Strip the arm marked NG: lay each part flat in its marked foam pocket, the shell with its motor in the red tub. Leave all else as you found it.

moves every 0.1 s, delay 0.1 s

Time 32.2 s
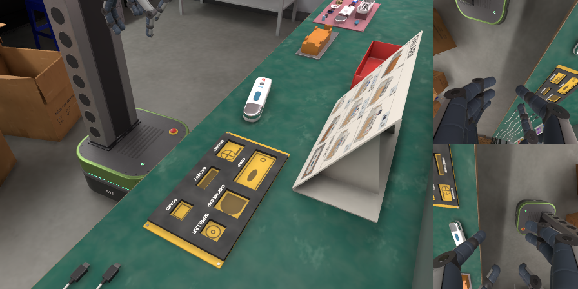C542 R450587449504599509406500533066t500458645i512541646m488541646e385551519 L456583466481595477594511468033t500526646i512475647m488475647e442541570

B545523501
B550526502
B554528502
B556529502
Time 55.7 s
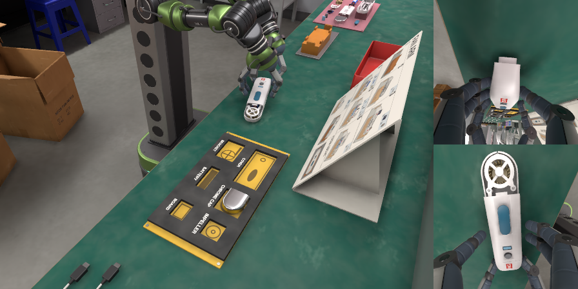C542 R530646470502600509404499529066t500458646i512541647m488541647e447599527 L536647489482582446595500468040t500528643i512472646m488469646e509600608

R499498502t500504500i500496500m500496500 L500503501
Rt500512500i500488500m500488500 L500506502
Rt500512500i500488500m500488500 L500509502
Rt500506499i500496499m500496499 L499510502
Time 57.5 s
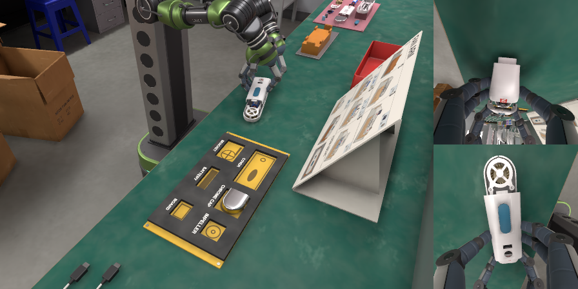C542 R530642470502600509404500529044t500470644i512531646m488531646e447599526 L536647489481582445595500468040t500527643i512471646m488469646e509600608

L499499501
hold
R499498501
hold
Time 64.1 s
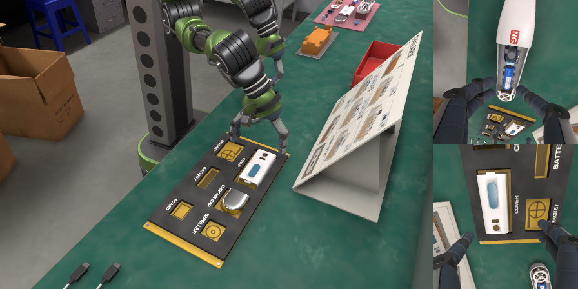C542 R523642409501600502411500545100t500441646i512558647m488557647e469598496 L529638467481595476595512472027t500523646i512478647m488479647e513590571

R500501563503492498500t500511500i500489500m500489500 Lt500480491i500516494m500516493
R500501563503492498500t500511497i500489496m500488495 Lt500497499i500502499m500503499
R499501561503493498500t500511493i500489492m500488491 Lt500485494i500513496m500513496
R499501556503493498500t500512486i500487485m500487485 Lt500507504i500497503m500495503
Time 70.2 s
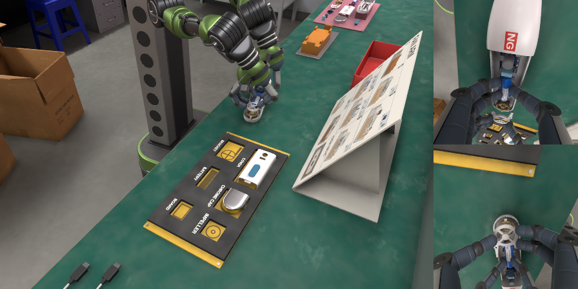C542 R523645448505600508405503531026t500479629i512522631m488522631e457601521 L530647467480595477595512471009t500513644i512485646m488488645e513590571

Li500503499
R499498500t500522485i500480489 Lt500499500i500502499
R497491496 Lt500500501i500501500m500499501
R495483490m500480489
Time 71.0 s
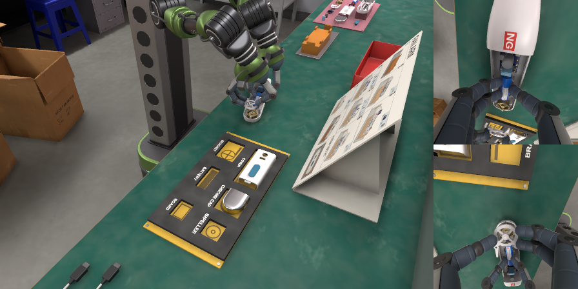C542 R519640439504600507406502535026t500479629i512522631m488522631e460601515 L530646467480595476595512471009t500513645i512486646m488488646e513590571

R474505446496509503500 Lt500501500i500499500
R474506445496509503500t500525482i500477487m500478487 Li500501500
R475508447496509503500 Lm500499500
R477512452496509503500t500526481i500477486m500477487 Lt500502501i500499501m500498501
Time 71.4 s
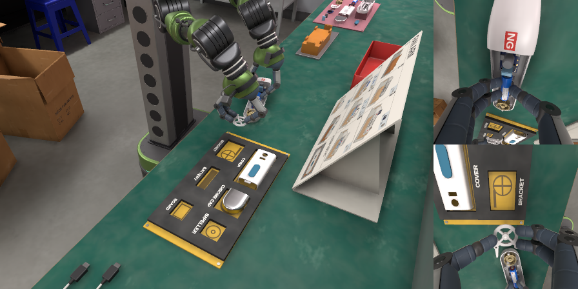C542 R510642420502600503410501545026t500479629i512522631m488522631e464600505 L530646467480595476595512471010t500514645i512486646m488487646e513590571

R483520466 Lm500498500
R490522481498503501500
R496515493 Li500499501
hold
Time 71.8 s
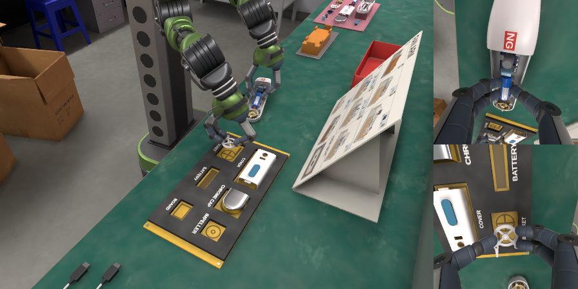C542 R505649408500600500414500550026t500479629i512522631m488522631e465599500 L530646467480595477595512471013t500515646i512486646m488486646e513590571

hold
hold
R500504501 Lt500501500i500498501
R499510500 L500500501
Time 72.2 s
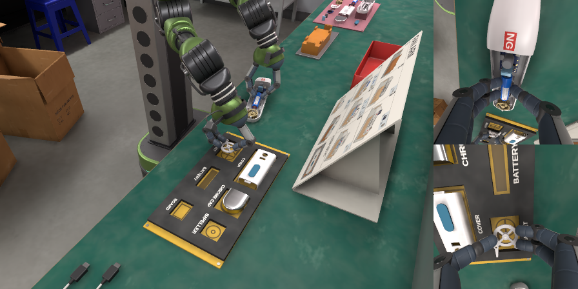C542 R505649408500600500414500551026t500479629i512522631m488522631e465599500 L530646467480595476595512471013t500515645i512486646m488485646e513590571

R499512500
R499509500
R500505501
hold
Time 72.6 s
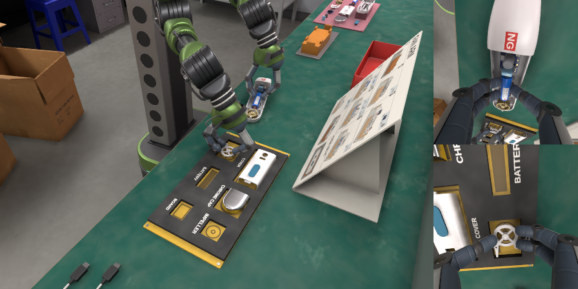C542 R504653408500600500414500551026t500479629i512522631m488522631e465599500 L530646467480595477595512471014t500516645i512485647m488485646e513590571

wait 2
Rt500521486i500481490m500482490
Rt500508496i500493497m500493497 Li500501500
Rt500499500i500501500m500501500
Rt500498500i500502500m500502500
Rt500496500i500504500m500504500
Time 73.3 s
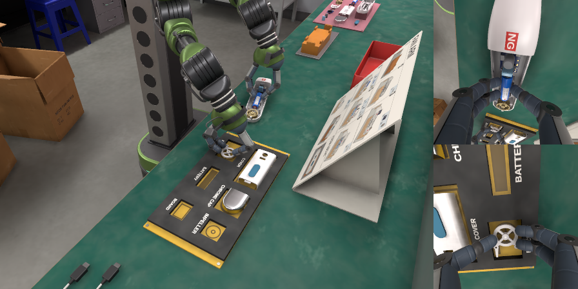C542 R504654408500600500414500551026t500479629i512522631m488522631e465599500 L530646467480595476595512471014t500516645i512485647m488485646e513590571

Rt500495500i500505500m500505500
Rt500496501i500503500m500503500
Rt500497500i500501499 Li500500499
R499497501
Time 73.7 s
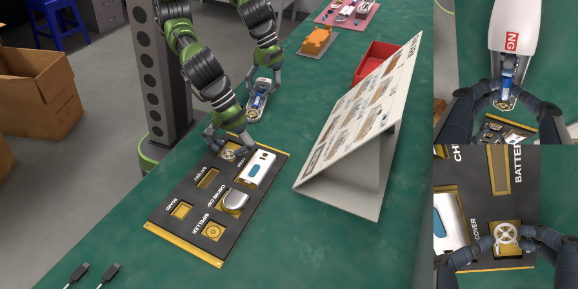C542 R504654408500600500414500551036t500474629i512527631m488526631e465599500 L530646467480595476595512471014t500516645i512485647m488485646e513590571

R499487501t500498500
R500475503
R505464512501498500500 Li500501500
R510462524502496500500
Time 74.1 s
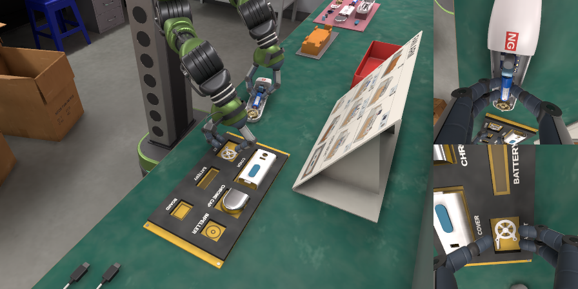C542 R505647409500600500413500550037t500472629i512526631m488526631e465599500 L530646467480595476595512471014t500516645i512485646m488485646e513590571

R517474539503494499500
R522490551503492499500
R525501558504491498500 Li500501501
R526505559504491498500
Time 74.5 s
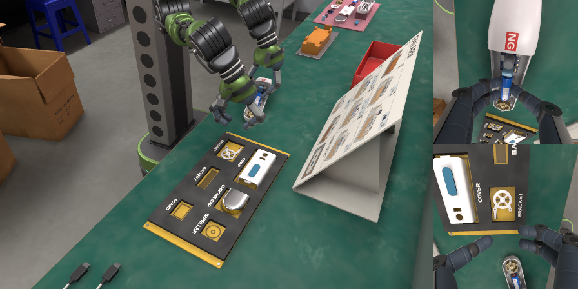C542 R512641424501600503409500542037t500472629i512526631m488526631e463600509 L530646467480595476595512471014t500516645i512485646m488485646e513590571

R525506557504491498500
R523506553504491498500
R519505545503493498500
R514503534503495499500
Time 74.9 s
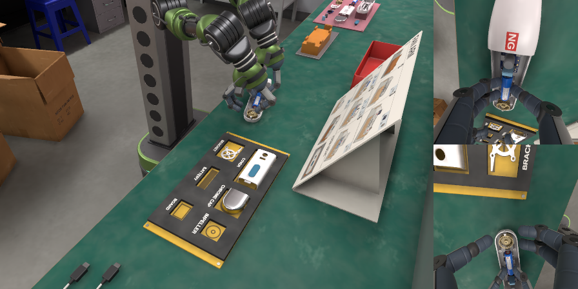C542 R521643443502600508405500533037t500472629i512526631m488526631e459601518 L530646467480595476595512471014t500516645i512485647m488485646e513590571

R508502521502497499500
Li500500499
hold
hold
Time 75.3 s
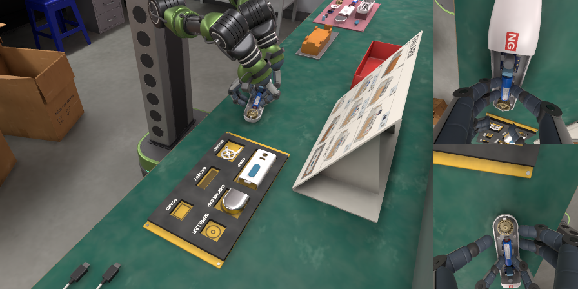C542 R523644448503600509405500530037t500472629i512526631m488526631e457601519 L530646467480595477595512471014t500516645i512485646m488485646e513590571

hold
R500506502m500499499 L499501501i500501500
R500513502t500508497i500494498m500493497 L499503502
R500518503t500503500i500497500m500496499 L499505502
R500519503t500507497i500494498m500494498 L499506502
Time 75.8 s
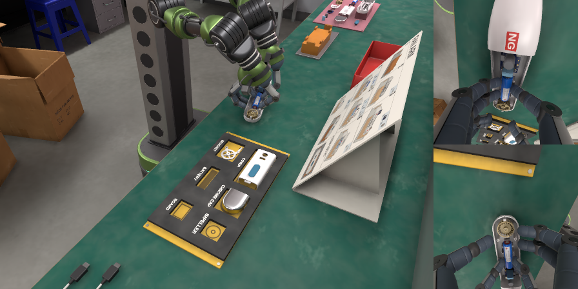C542 R523648448503600510405500530029t500477628i512523630m488522629e457600520 L530647467480595476595512471014t500516645i512485646m488485646e513590571

R501515502t500516491i500487495m500488495
R501511502t500503499i500497499m500498500
R500506501t500494504i500504502m500505502
Rm500507504
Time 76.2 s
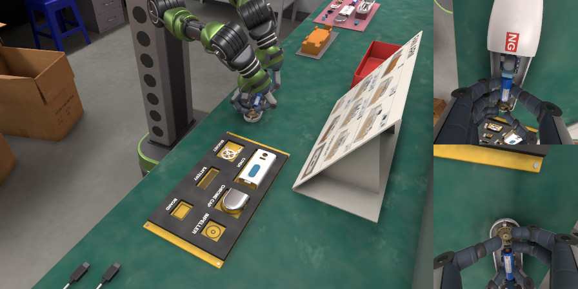C542 R523652449503599510405500530018t500483625i512518628m488518628e457600520 L530647467481595476595512471014t500516645i512484646m488485646e513590571

Rt500493504m500505502
Ri500504502m500504502 Lt500500501i500503501
Ri500504503m500505503
Rt500504500i500499502m500499502 L499505502
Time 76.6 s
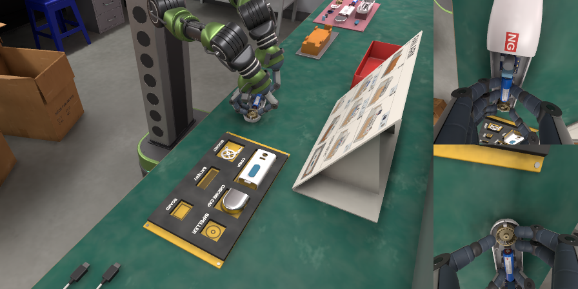C542 R523652449503600509405500530028t500476629i512521630m488521629e457600520 L530647467481595476595512471014t500515645i512484647m488485646e513590571

R499500501i500496501m500497502 L499506502t500501501i500504500
R498499500t500505501 L499507502i500504499
Rt500505500i500495499m500496501 L499509502
Rt500502500i500499500m500499501 L499512503
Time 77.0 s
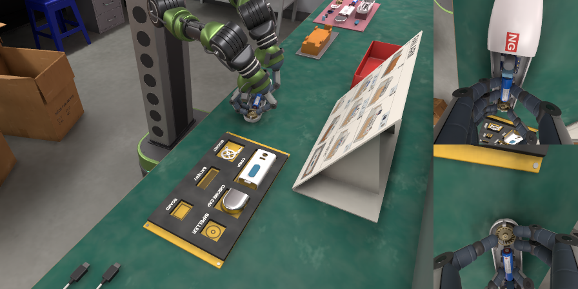C542 R523652449503600509405500530020t500481630i512518631m488518630e457600520 L530647467481595476595512471014t500516646i512484647m488485646e513590571

Rt500510493i500491495m500493496
Rt500520485i500483491m500486492
R500500500t500524480i500479487m500483489 Li500505499
R499499501t500523482m500489494
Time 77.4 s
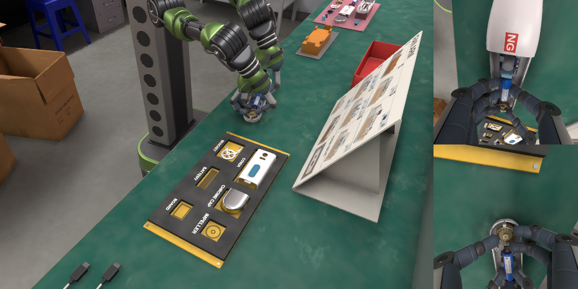C542 R523652448503600509405500530013t500482628i512520631m488505623e457600520 L530647467481595475595512471013t500514645i512483647m488485646e513590571

Rt500523484i500477488m500495499 L498511503t500503501
Rt500521486i500477489m500501503 Li500507499
R499499501500500500500t500519487i500480490m500503503 Lt500504501
Rt500517490i500481491m500504503 Lt500504502
Rt500514491i500483492m500504502 Lt500504502i500507499
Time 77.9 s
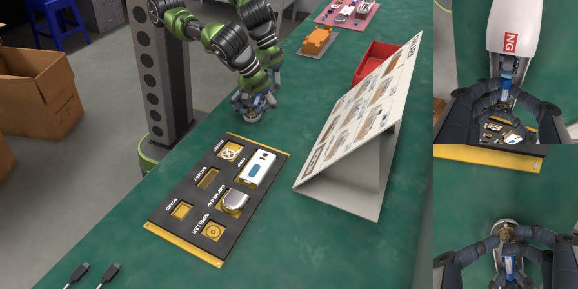C542 R523652448503600509405500530011t500483628i512520631m488503624e457600520 L530647467481595475595512471013t500514644i512484646m488485646e513590571

R500500500t500513493i500484493m500504502 Lt500499500i500505499m500502499
Ri500483492 Lt500496499m500503499
Li500504499m500503499
Ri500484492
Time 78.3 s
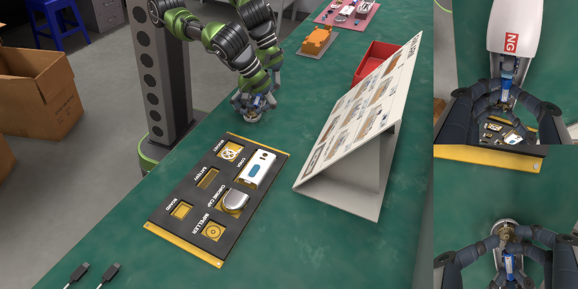C542 R523652448502600509405500530013t500483629i512520631m488507626e457600520 L530647467481595476595512471011t500514644i512483646m488487645e513590571

Rt500511494i500486494
Rt500505498i500494498
Rt500499500i500500501
Rt500498500i500502500m500502500
Rt500496500i500504500m500503500
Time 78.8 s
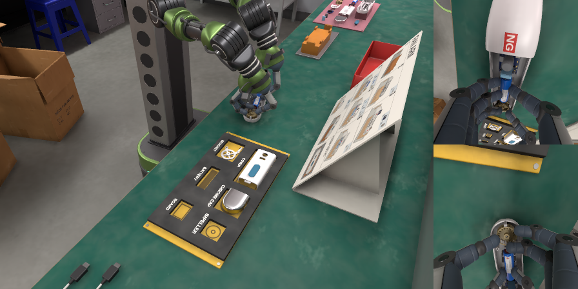C542 R523652448503600509405500530014t500483629i512521632m488507626e457600520 L530647467481595476595512472010t500513644i512483646m488488645e513590571

Rt500495500i500505500m500505500
Rt500495500i500503499m500511502
Ri500500499m500511503
Ri500498499m500509503
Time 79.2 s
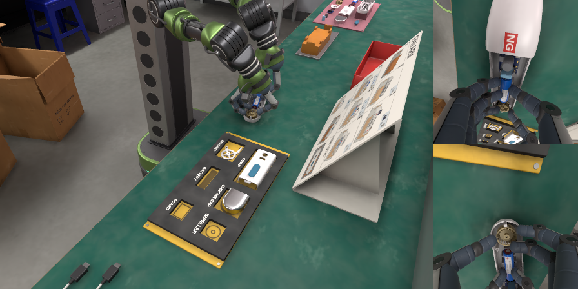C542 R523652448503600509405500530027t500477629i512524631m488517628e457600520 L530647467481595476595512472010t500513644i512483646m488488645e513590571

Rm500505503
Rt500500501m500503502
Rm500502501
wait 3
R499500501
R498501501
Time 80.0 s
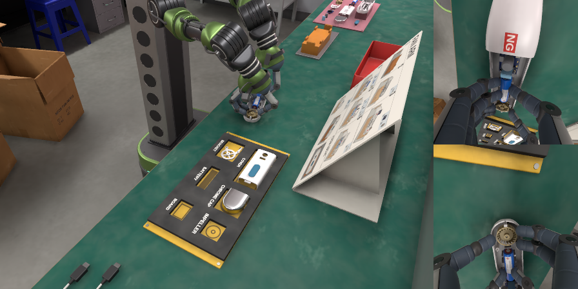C542 R523652448503600509405500530029t500476630i512523631m488522630e457600520 L530647467481595476595512472010t500513644i512483646m488488645e513590571

R498502501
hold
hold
Rt500505500i500495500m500495500
hold
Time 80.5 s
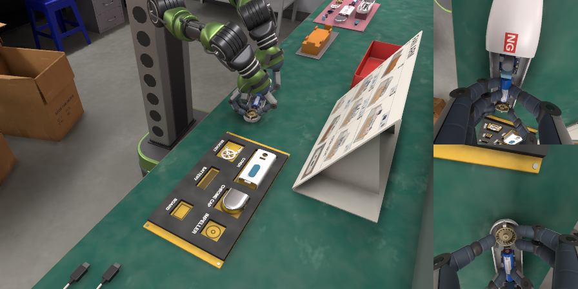C542 R523652449503600509405500530029t500477630i512523631m488522630e457600520 L530647467481595476595512472010t500513644i512483646m488488645e513590571

Rt500505500i500495500m500495500
Rt500499500i500495500m500500501
Rt500504498i500497499m500497499
Ri500498498
Rt500505498i500497498
Rt500505498m500496498
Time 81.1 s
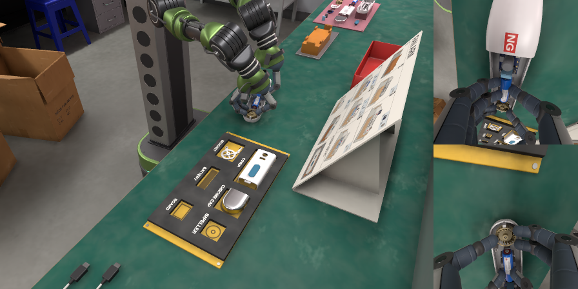C542 R523652449503600509405500530021t500481628i512519631m488519631e457600520 L530647467481595476595512472010t500513644i512483646m488488645e513590571

hold
R500500501
Rt500505498i500495498m500495498
hold
R500499500t500506497i500494497m500494497
hold
Rt500507497m500493497
hold
Rt500509496i500493496m500492496
hold
hold
Rt500510495i500491496m500491496
hold
hold
Rt500511494i500490495m500490495
hold
Rt500513493i500489494m500489494
hold
hold
Rt500514492i500488494m500487494
hold
Rt500515491i500487493m500487493
hold
R500498501t500516490i500486492m500486492
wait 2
Rt500517489i500485492m500485492
R500497500
R500496500t500518488i500484491m500484491
R500495500
R500494500
R500493500t500519487i500483490m500483490
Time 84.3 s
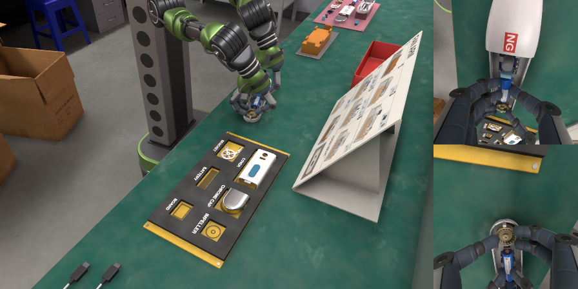C542 R523652449503600510405500530021t500482628i512519631m488519631e457600520 L530647467481595476595512471010t500513644i512483646m488488645e513590571

R499494500
R499497501t500520486i500482490m500482490
R500497500
R500495500
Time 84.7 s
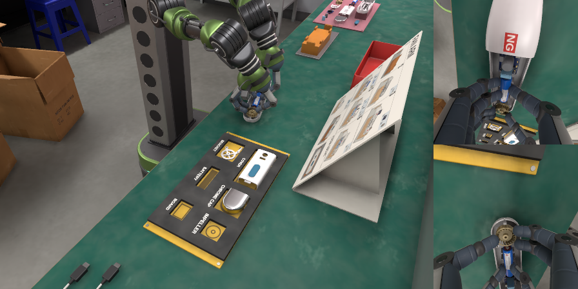C542 R523650448503600509405500530021t500482628i512519631m488519631e457600520 L530647467481595476595512471010t500513644i512483646m488488645e513590571

R500493500t500521485i500481489m500481489 L498508503
R499492500 L499501502
R499492500t500522484i500480488m500480488 L499496501
hold
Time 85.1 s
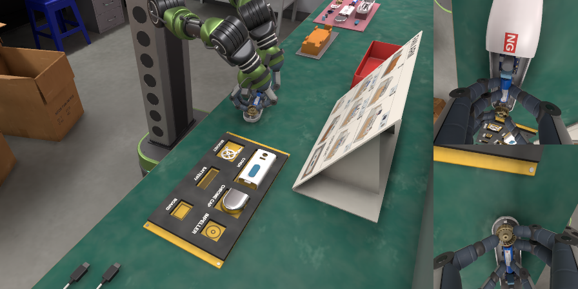C542 R523647448503600509405500530021t500482628i512519631m488519631e457601520 L530647467480595476595512471010t500513644i512483646m488488645e513590571

Rt500523483m500479488
Lt500497499m500501500
Rt500524482i500479487m500479487 L500499502t500499500i500502500m500499501
Lt500501500
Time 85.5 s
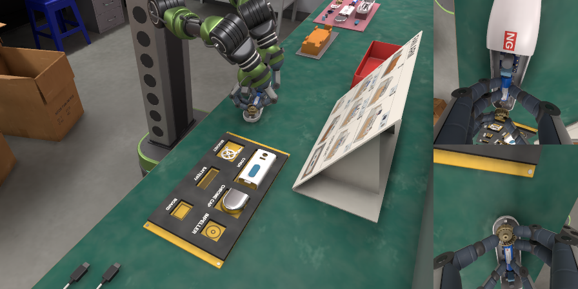C542 R523646448503600509405500530021t500482628i512519631m488519631e457601520 L530646467480595476595512471009t500512644i512485646m488489645e513590571

R499496499
R498487494t500525481i500478486m500478486 L500499501t500502500i500499500m500498500
R496481486500501500500 L500495501t500503501m500497500
R492481473499504500500 L500487503t500504501i500498500m500497500
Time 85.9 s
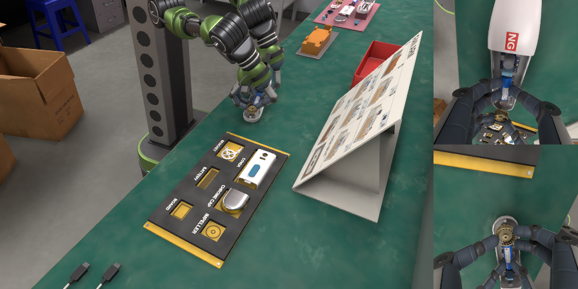C542 R522644447503600509405500530021t500482628i512519631m488520631e458601518 L530646467480595477595512471011t500514644i512486646m488487646e513590571

R489487461499507501500t500526479i500477485m500477485 L501481507498500499500
R485494450499509501500 L504483516493500499500
R484498443498510501500 L506488525488500499500
R483500439498510501500 L508493532486500499500
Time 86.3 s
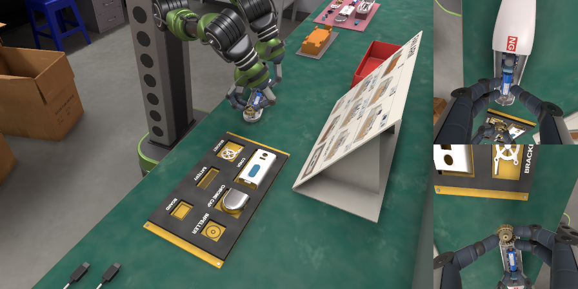C542 R518640432503600509408499538021t500482628i512519631m488520631e463600509 L531641470481594472595510471016t500517645i512484646m488484646e513593579

R483500439498511501500 L509494535485500499500
R482500439498511501500 L509495536485500499500
R482500439498511501500 L508496534485500499500
R483501438497510502500 L507497530487500499500
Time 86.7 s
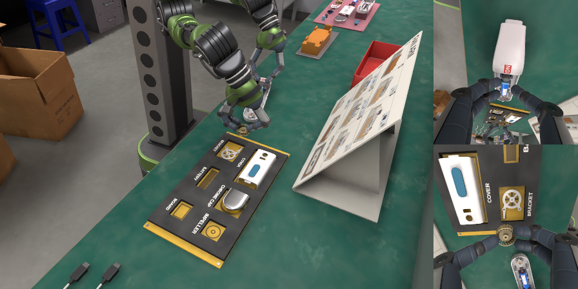C542 R512641410503600507413499550021t500482628i512519631m488520631e467598494 L534639482482588456595504469016t500517645i512484646m488484646e511599599

R483501438497510502500 L505497523490500499500
R483501438497510501500
R483500439498511501500 L501499506
R483500439498511501500
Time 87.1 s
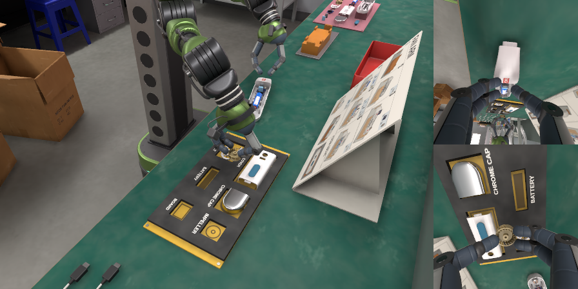C542 R506641388502600504420499560020t500482628i512519631m488520631e470592478 L536638488483583446595500469016t500517645i512484646m488484646e510600608

R483500439498511501500
R483500439497510501500
R483501441497510501500
R484503444497511501500
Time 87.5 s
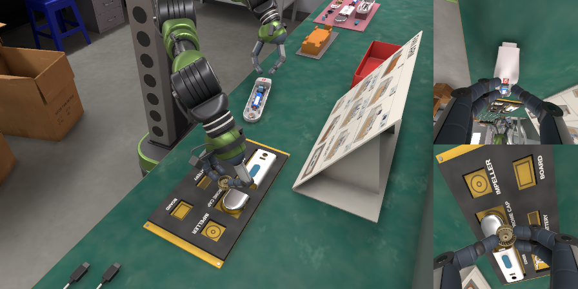C542 R500642366501600502429499570020t500482628i512519631m488520631e470582460 L536638488483583446595500469016t500517645i512484646m488484646e510600608

R486509452498510501500
R490518466498506501500
R494525480
R497524492
